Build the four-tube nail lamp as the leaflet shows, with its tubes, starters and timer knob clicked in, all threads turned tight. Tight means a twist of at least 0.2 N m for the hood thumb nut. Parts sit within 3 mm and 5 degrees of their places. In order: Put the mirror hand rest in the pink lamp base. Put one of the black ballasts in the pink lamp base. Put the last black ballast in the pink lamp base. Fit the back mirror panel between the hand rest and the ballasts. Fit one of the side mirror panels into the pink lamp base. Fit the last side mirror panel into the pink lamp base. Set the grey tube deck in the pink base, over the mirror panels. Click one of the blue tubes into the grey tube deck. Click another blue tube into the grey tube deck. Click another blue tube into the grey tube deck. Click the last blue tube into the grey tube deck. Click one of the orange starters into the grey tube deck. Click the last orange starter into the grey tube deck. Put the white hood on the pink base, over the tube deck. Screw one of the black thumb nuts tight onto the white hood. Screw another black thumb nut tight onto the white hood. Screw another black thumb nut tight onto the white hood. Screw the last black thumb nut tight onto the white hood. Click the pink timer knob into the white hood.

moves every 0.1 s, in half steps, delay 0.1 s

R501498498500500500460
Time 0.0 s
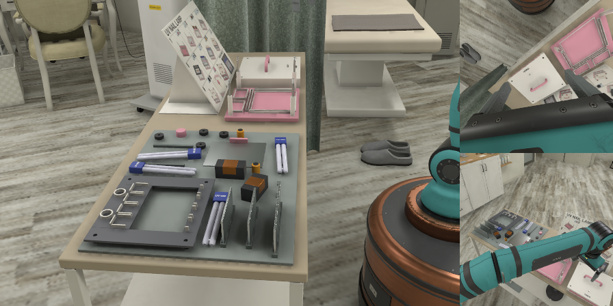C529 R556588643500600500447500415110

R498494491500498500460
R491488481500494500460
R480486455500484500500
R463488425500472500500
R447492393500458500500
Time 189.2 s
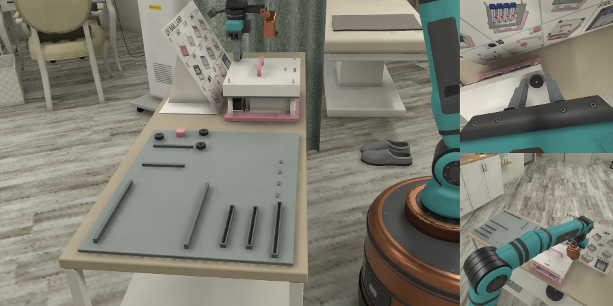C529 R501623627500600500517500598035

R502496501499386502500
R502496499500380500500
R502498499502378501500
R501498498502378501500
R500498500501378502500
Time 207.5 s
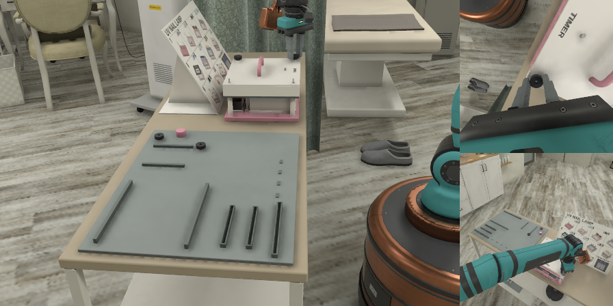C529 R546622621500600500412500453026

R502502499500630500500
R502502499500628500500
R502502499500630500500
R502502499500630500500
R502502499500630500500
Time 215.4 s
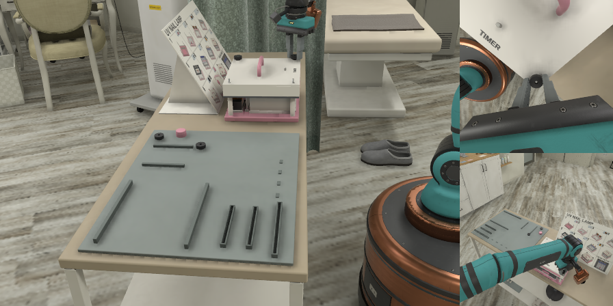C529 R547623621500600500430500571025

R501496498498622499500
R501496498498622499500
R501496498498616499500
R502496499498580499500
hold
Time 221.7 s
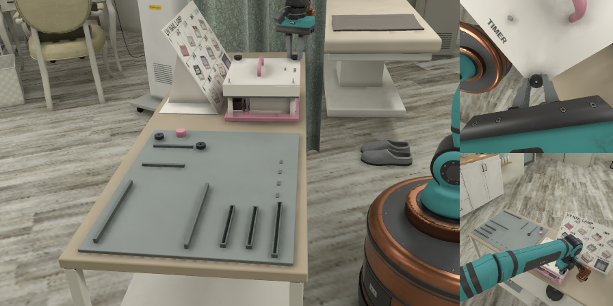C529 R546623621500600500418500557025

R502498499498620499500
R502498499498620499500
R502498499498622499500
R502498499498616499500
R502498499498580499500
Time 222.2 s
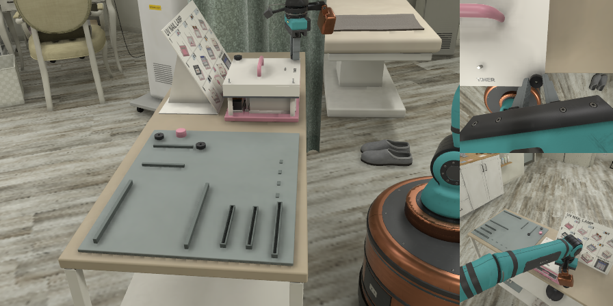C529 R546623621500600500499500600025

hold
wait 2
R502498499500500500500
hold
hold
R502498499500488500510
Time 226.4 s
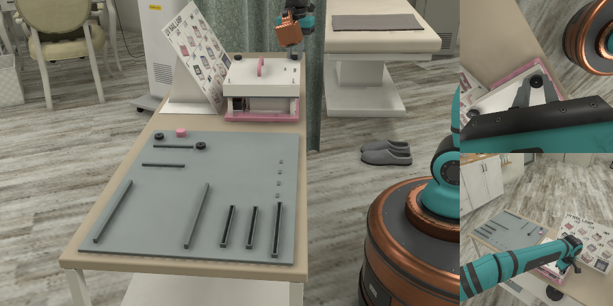C529 R547623621500600500587500451025

R502496499500618500500
R502496499500618500500
R501496498500618500500
R501496498500618500500
R501496498500618500500
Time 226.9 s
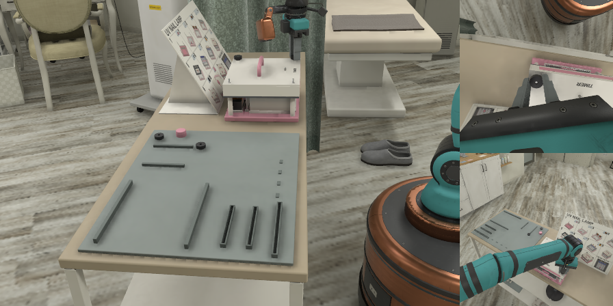C529 R547623621500600500516500401025

R502496499500618500500
R502496499500618500500
R502496499500618500500
R502496499500618500500
R502496499500618500500
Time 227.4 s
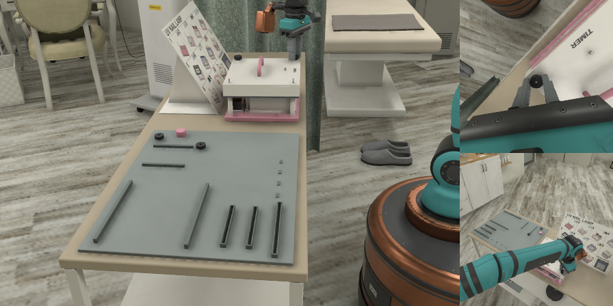C529 R547623621500600500430500428025

R502496499500618500500
R502496499500618500500
R502496499500616500500
R502496499500616500500
R502496499500614500500
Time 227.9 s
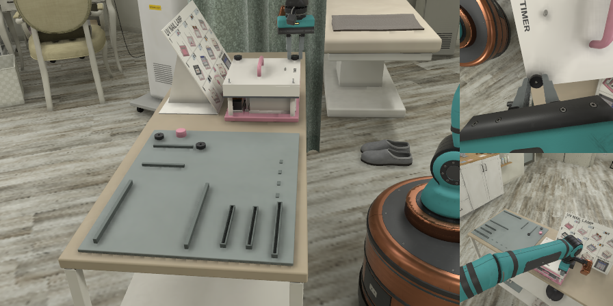C529 R546623621500600500401500513025

R502496499500598500500
R502496499500578500500
R502496499500564500500
R502496499498556499500
R502496499498540499500
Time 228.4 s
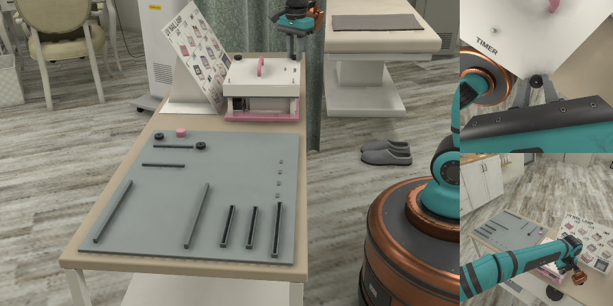C529 R546623621499600500434499575025

hold
hold
R502496499501502498500
hold
hold
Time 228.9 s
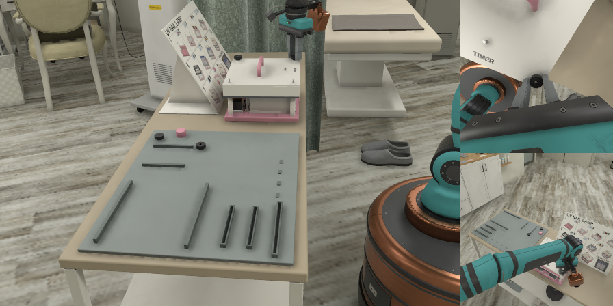C529 R546623621500600500447500585026

R502496499500518500500
R502496499500536500500
R502498499500550500500
R502498499500552500500
R501498498500550500500
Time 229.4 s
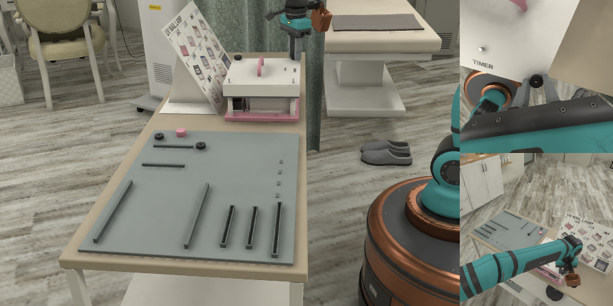C529 R547623621500600500463500593027

R501498498500548500500
R501498498498532499500
hold
hold
R502498499500500500500
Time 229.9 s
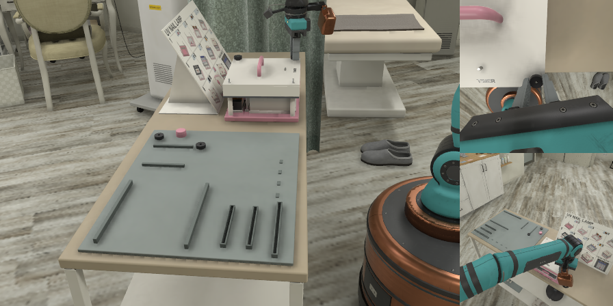C529 R546623621500600500492500600025

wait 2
R502498499500516500500
R502498499500530500500
R502498499500542500500
R502498499500546500500
R501498498500548500500
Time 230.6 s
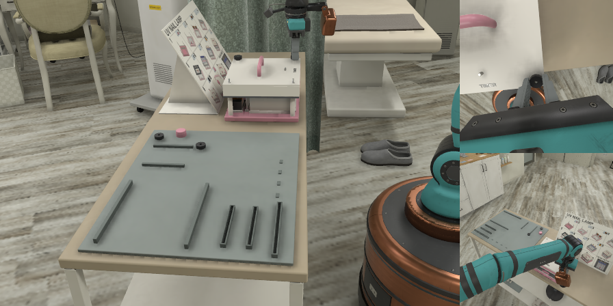C529 R547623621500600500506500600025

R501498498500544500500
R501498498500532500500
hold
R502498499
hold
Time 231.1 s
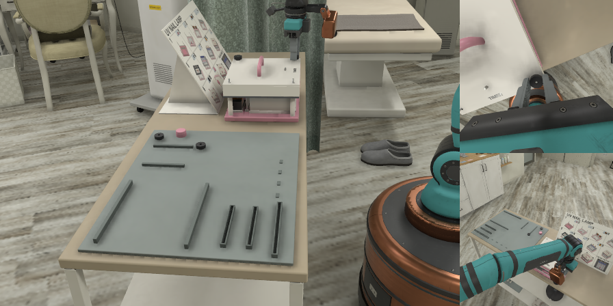C529 R546623621500600500532500595026

hold
R502498499500502500517
hold
hold
hold
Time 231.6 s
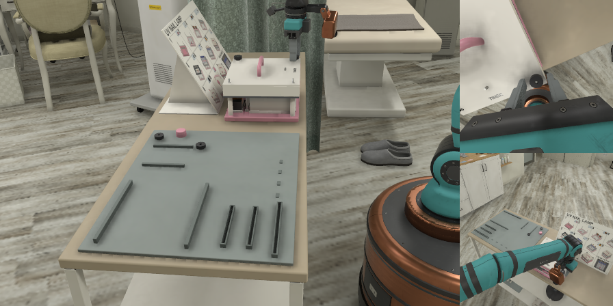C529 R547623621500600500533500594042

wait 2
R500484500
R499466496500498500500
R485446479500482500500
R468436458500462500500
R448446433500436500500
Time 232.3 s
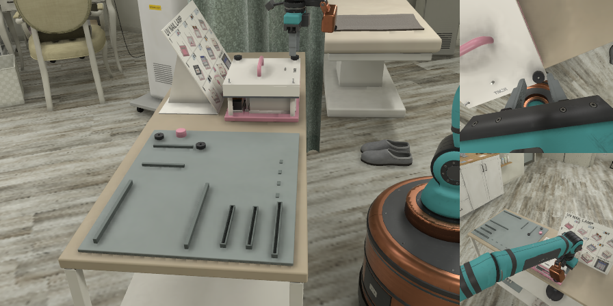C529 R545617619500600500528500596042

R435466415500418500500
R431486407498406499500
R430494409498404501500
R436498417498402501500
R440498420499402502500
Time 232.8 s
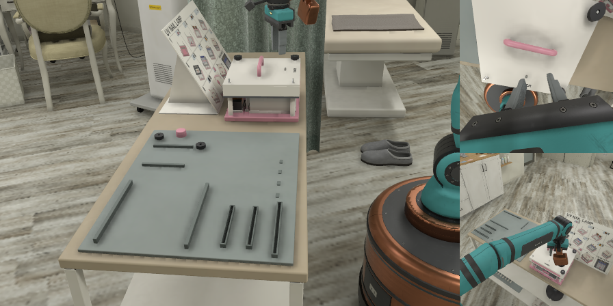C529 R530611601501600500463500593042

R443498423499402502500
R442500425499402502500
R444498428499402502500
R445498430499402502500
R449498431499404502500
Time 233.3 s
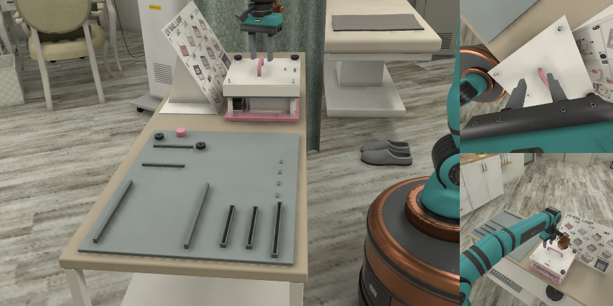C529 R517611584500600500408500540042

R449498431499404502500
R449498431499404502500
R447500431500402500500
R447502433498402499500
R447504431498402499500
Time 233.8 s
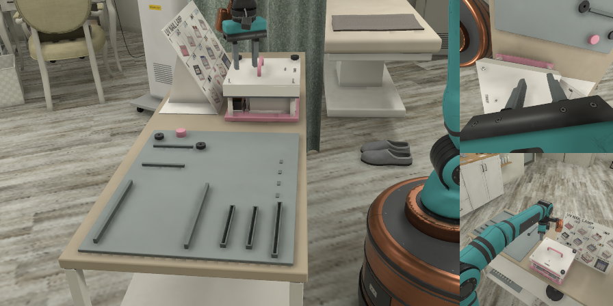C529 R505612568500600501406501465042

R447506431498404501500
R448510429499404502500
R446516428499404502500
R444522428499402502500
R442532427498402501500
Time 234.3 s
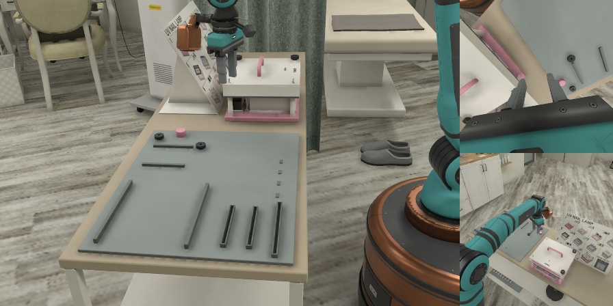C529 R492614552500600501457501410042

R442542425498404499500
R441554425498406499500
R444566426499410502500
R451576438498428501500
R462582452498450501500
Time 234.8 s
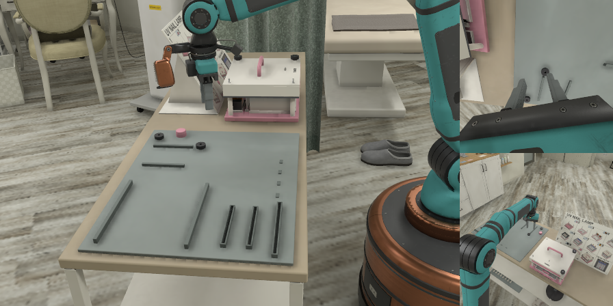C529 R479626535500600501530501405042

R474578468498474499500
R487568480
R496548493499498502500
R501532498
R502514501
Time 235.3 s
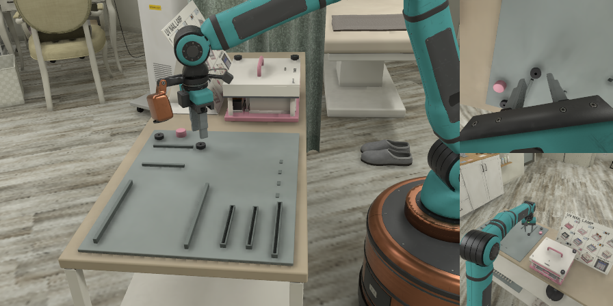C529 R474642529500600500546500411042

hold
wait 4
R501496502
hold
hold
hold
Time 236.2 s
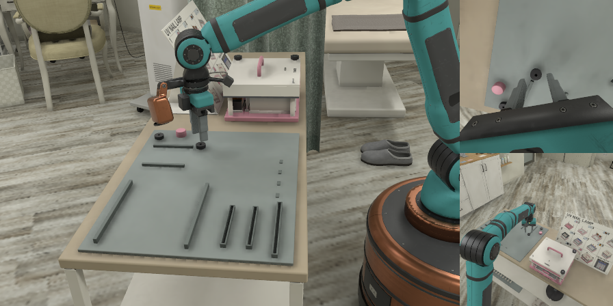C529 R474643529500600500545500411042

R504506501
R504516501
R504530501
R502534501
R502530501
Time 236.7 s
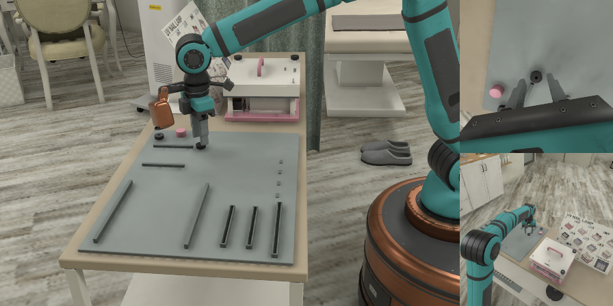C529 R474647529500600500545500411042

R502518501
R504508501
hold
hold
hold
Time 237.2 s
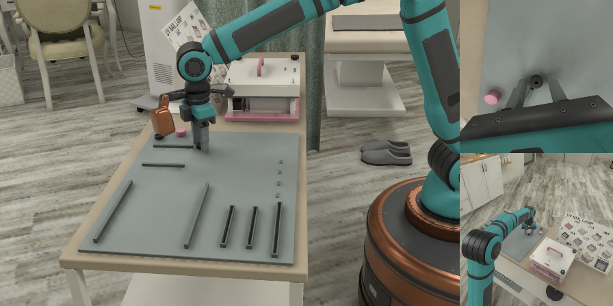C529 R474651529500600500545500411042

R502496501500500500460
R502496501500500500460
R502496501500500500464
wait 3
R502484501
R504466501
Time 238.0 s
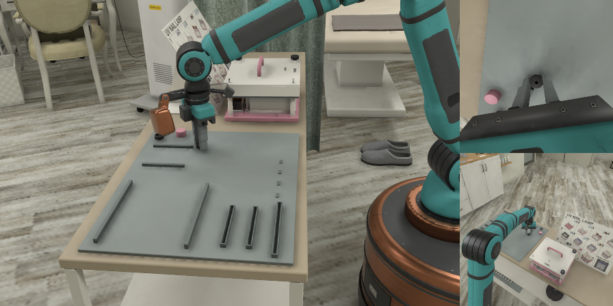C529 R474651529500600500545500411025

R513436506500498500500
R525410514500492500500
R546394528500468500500
R565392542500442500500
R579408550500420500500
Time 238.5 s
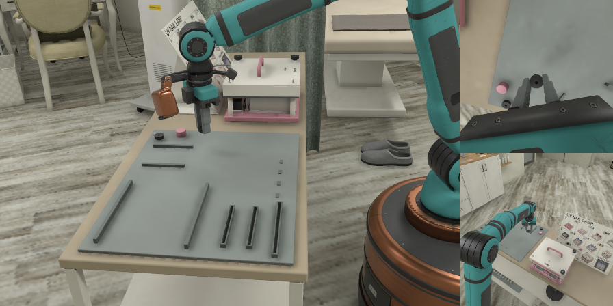C529 R477637531500600500551500414025

R583424551500410500500
R584442549500406500500
R581454550500406500500
R582464549500406500500
R581470550502406499500
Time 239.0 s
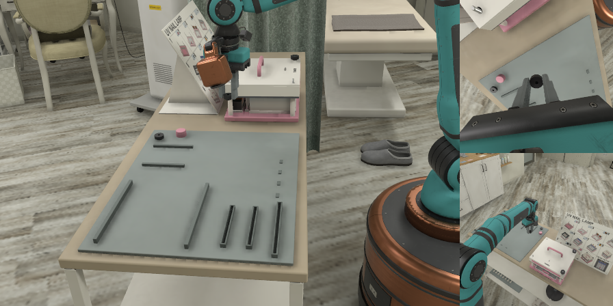C529 R495621542499600500594500466025

R581474550502406499500
R581480550502406499500
R585486552501406498500
R587490552500406500500
R586492554500410500500
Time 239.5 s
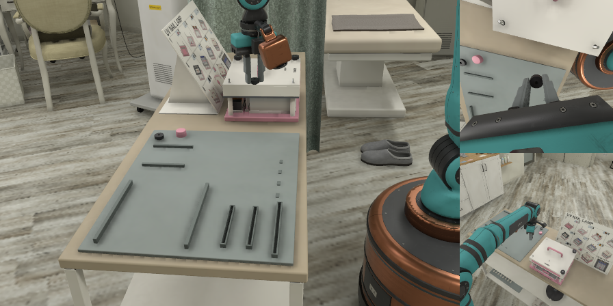C529 R513616554500600500592500538025

R586496554502414501500
R583498553502422499500
R579502550502432499500
R567508542501448498500
R555514533500464500500
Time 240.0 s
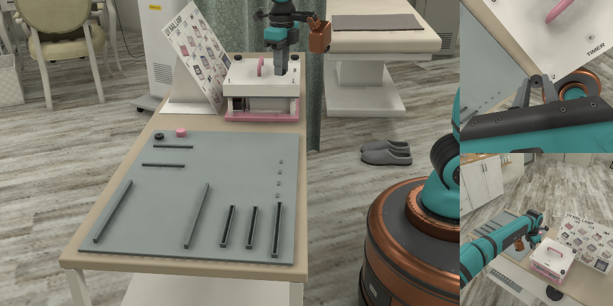C529 R532615565500600500550501586025

R534518520500480500500
R518518509
R506512502502498499500
R502506501
hold
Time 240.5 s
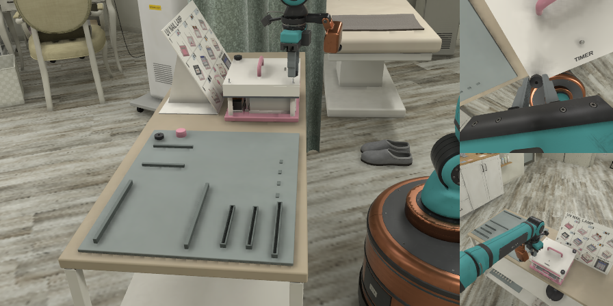C529 R539619570500600500535500594025

hold
hold
R502500499
hold
R502504499
R502508501
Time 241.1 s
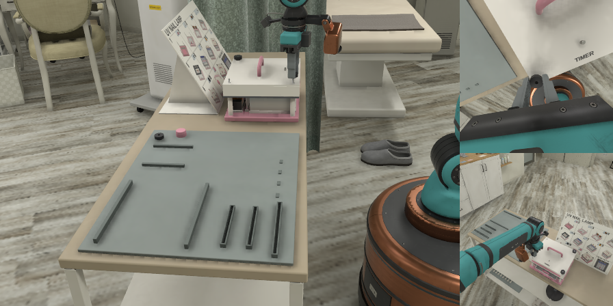C529 R539619570500600500535500594025

R500510500
R500510500
R502510501
R502510501
hold
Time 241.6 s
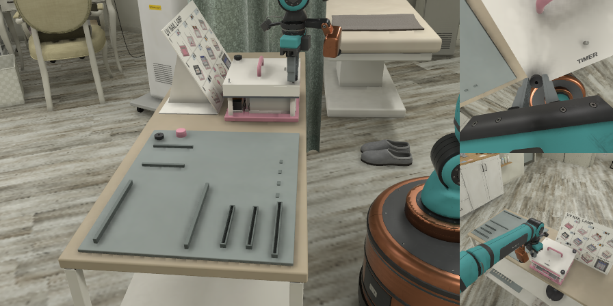C529 R539622570500600500535500594025

R502502501
hold
hold
R502500501500522500500
R502500501500550500500
R502500501500584500500
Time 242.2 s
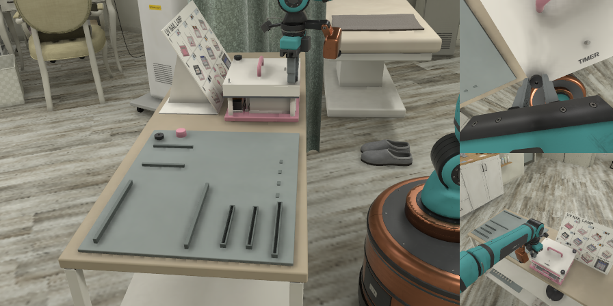C529 R539622570500600500538500593025

R502500501500608500500
R502500501500624500500
R502500501500628500500
R502500501500630500500
R502500499499630502500
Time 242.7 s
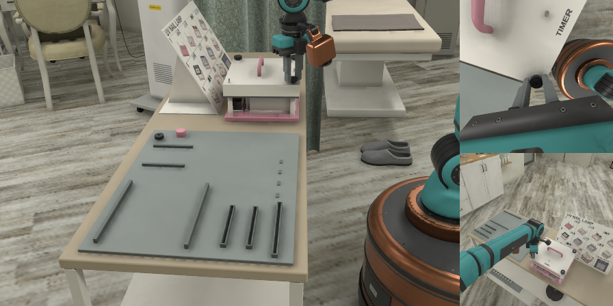C529 R539622570500600500593500536024

R501500498499630502500
R500500500500630500500
R500500500500628500500
R500500500500628500500
R500500500499628502500
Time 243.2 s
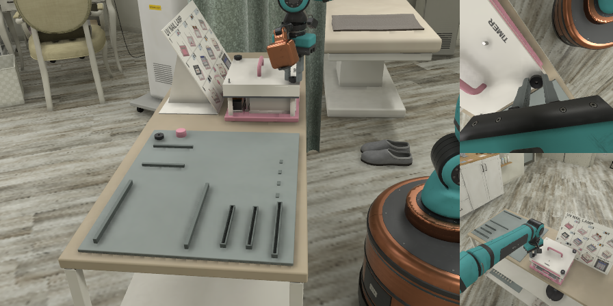C529 R539622570501600500580499440024

R500500500502630501500
R498500499502630501500
R498500499502630501500
R498500501501628502500
R498500501501628502500
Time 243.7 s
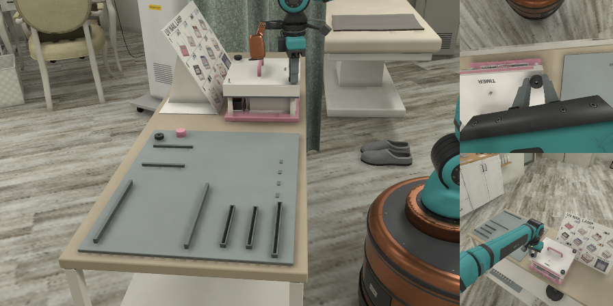C529 R540622570501600500492500400024

R499500502501630502500
R499500502502630501500
R499500502502630501500
R499500502500628500500
R499500502500628500500
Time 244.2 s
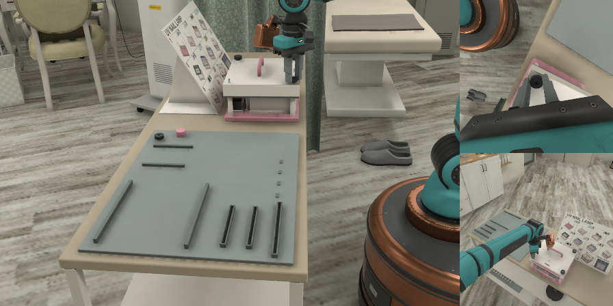C529 R539623569500600499411500454024

R499500504500628500500
R501500504502630501500
R501500504501630498500
R501500502501630498500
R501500502501628498500
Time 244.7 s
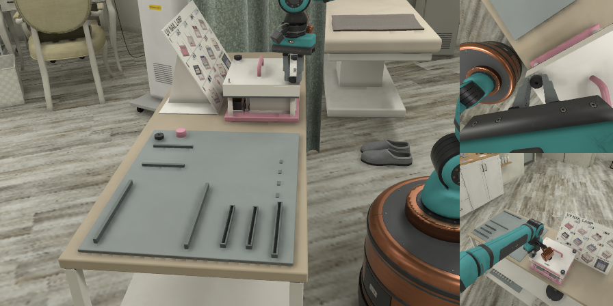C529 R539623569500600499414500551024

R501500502501628498500
R501500502501622498500
R503500503501584498500
R503500503500542500500
hold
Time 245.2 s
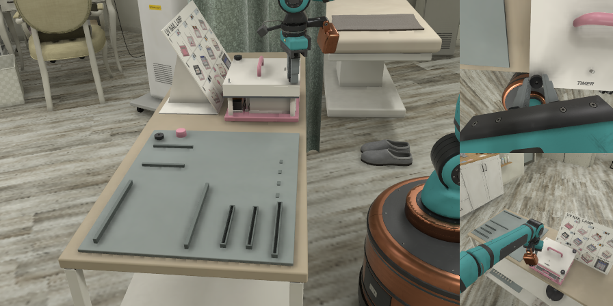C529 R539623570500600500489500599024

hold
hold
R502498501
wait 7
R502498501500488500511
R504498501500470500500
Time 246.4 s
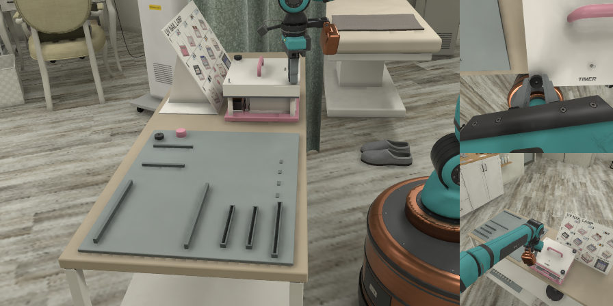C529 R539623570500600500494500600024

R504498501500434500500
R502498501502400501500
R502498501502376501500
R502498499502370501500
R502496499500368500500
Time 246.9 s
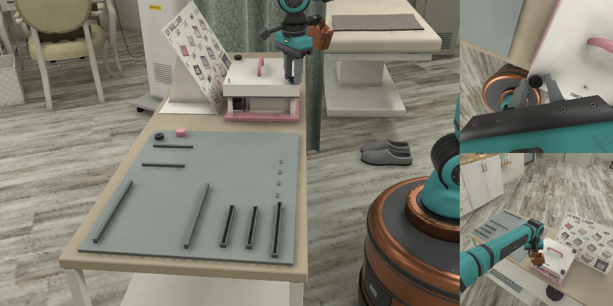C529 R539623570500600500443500582035

R502496499500368500500
R502498501500368500500
R502498501499368502500
R502498501499368502500
R502498501499368502500
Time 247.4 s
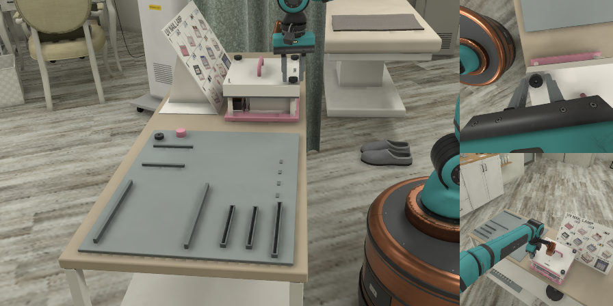C529 R539623570501600500400501492035

R502498499501368502500
R502498499501370502500
R502498499499370502500
R502498501500368500500
R502498501500368500500
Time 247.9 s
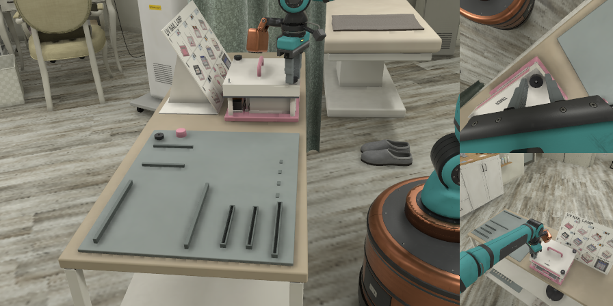C529 R539623570500600500456500410035

R502496501500368500500
R502496501500370500500
R502498501500368500500
R502498501500368500500
R502498499500368500500
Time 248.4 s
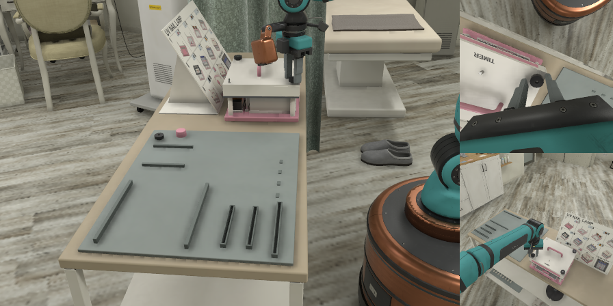C529 R539623570500600500555500417035

R502498501500370500500
R502498501500368500500
R502498501500368500500
R502498499500368500500
R501498498500370500500
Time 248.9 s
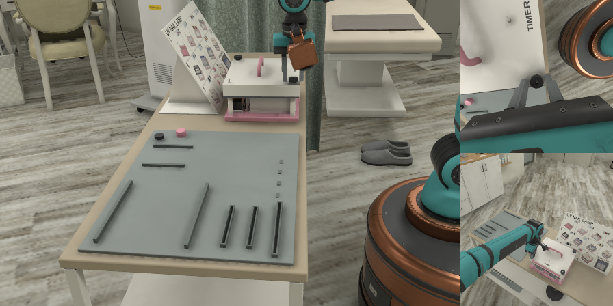C529 R539623570500600500600500505035

R500498500500376500500
R500498500500414500500
hold
hold
hold
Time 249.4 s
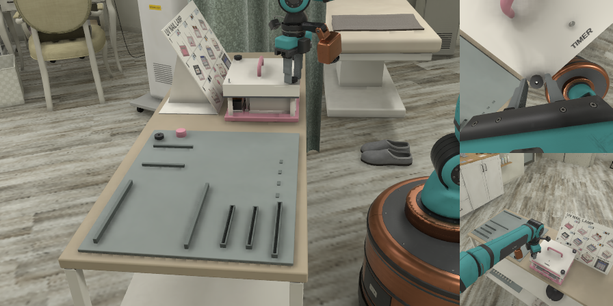C529 R539623570499600500566501575035

hold
R502498501500512500465
R502498501500528500500
R502498501500566500500
R502498499500600500500
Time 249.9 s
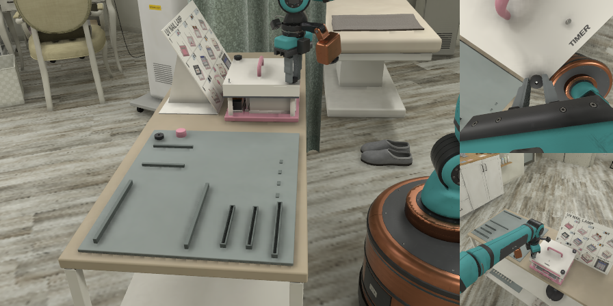C529 R539623570500600500574500567024

R502498499500624500500
R502498499500632500500
R502498499498632499500
R501498498498632499500
R501498498498632499500
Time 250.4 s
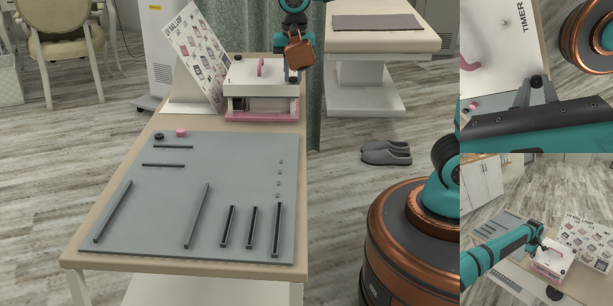C529 R539623570500600500597500477024

R500498500500632500500
R500498500500632500500
R500498500500632500500
R498498499500632500500
R498498499499632502500
